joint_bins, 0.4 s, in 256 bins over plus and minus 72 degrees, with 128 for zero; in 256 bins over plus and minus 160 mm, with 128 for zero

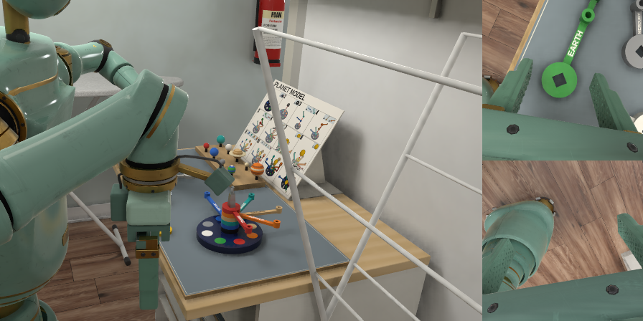R joints 139 88 -109 134 149 -128 93, 338 -367 245, 0 0 -100, 0 -100 0, 110. L joints 101 81 -119 129 107 -120 31, 301 450 58, -24 44 -87, 88 47 0, 62. Torso joints 253. Base. Camera 353 -890 601, 16 92 -36, 99 -15 7

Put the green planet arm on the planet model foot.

128 128 128 128 128 128 128 255 120 124 126 122 116 140 124 144 128 128 128 128
